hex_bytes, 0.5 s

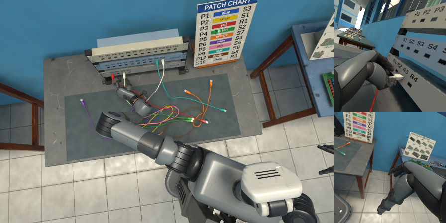R 727 972 -22, -30 95 4, 19 2 98, 96, tips 17 -13 122, 29 106 123, 6 107 125, -18 107 121. L -260 1095 427, -17 37 91, 96 27 7, 20, tips 17 -28 124, 25 -65 125, 6 -64 124, -13 -40 67. Base. Camera 1196, 0 98 21, 100 0 0

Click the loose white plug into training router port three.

8008008008008008000008008008008008008008008008008008008007FC84C7CC8217EA7FFED88007A38017EF86980180085A7FE800800800800800800
